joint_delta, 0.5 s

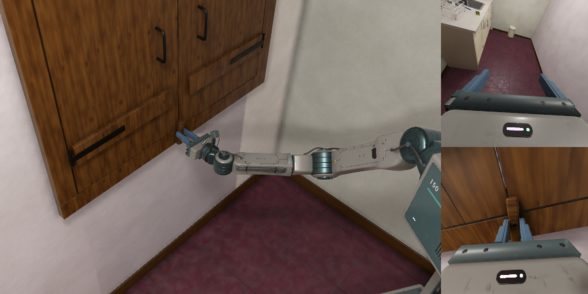R joints 21 36 65 -56 -44 -83, 665 -755 824, 53 -85 0, -84 -52 -14, 22. L joints 51 106 109 -97 80 46, 414 609 1389, 84 32 -43, 44 -87 21, 110. Torso joints 642. Camera 953 559 2143, -22 -66 -72, -96 26 5

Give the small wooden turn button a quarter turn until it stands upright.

R501499497495502413523 L497503500502497501500
